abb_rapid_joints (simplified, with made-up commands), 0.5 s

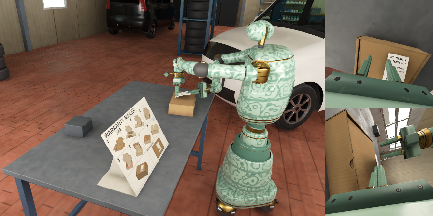R joints 83 26 -124 115 -15 -78 53, 491 9 917, 81 57 -13, 14 2 99, 0. L joints 99 18 -100 72 124 -98 92, 567 96 934, -1 0 -100, 14 -99 -1, 40. Torso joints 305. Base. Camera 174 1667 1571, 27 -86 -43, -95 -32 4
T_ROB_R: MoveAbsJ [83.3,26.1,-123.6,115.5,-15.4,-78.1,53.3], v10, fine, tool0;
T_ROB_R: g_MoveTo 0.2;
T_ROB_L: MoveAbsJ [99.4,17.7,-99.7,72.4,124.0,-98.2,92.1], v10, fine, tool0;
T_ROB_L: g_MoveTo 40.2;
Set_torso [305.4];
Set_base [0.0,0.0,0.0];

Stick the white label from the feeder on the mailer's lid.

T_ROB_R: MoveAbsJ [80.2,25.6,-124.0,113.1,-18.3,-78.3,54.3], v50, fine, tool0;
T_ROB_R: g_MoveTo 0.1;
T_ROB_L: MoveAbsJ [94.4,5.1,-99.5,58.5,120.7,-95.6,90.2], v200, fine, tool0;
Set_base [-0.1,-0.2,0.0];
